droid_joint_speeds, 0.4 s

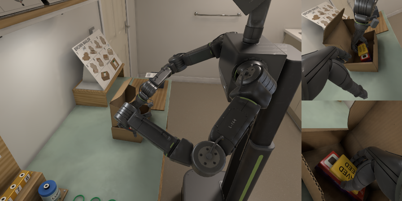R joints 59 20 -83 86 30 -62 58, 558 11 909, 0 0 -100, 95 31 0, 50, tips 12 8 105, 18 71 105, 3 70 105, -11 69 102, -23 67 92. L joints 42 49 -39 95 91 -70 -30, 519 198 1021, -11 -17 -98, -50 86 -9, 81, tips 13 10 103, 18 -89 104, 3 -89 106, -11 -90 102, -24 -88 86. Torso joints 819. Base. Camera 346 826 1599, 11 -82 -56, -99 -13 -1

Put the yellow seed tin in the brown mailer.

[0.00, 0.01, 0.00, -0.01, 0.01, 0.01, -0.01, 0.56, 0.000, 0.000, 0.000, 0.000, 0.000, 0.000, 0.000, 0.000, 0.000, 0.000, 0.000, 0.000, 0.000, 0.000, 0.000, 0.00, 0.00, 0.00, 0.00, 0.00, 0.00, 0.00, 0.00, 0.000, 0.000, 0.000, 0.000, 0.000, 0.000, 0.000, 0.000, 0.000, 0.000, 0.000, 0.000, 0.000, 0.000, 0.000, 0.000, 0.000, 0.000, 0.000]
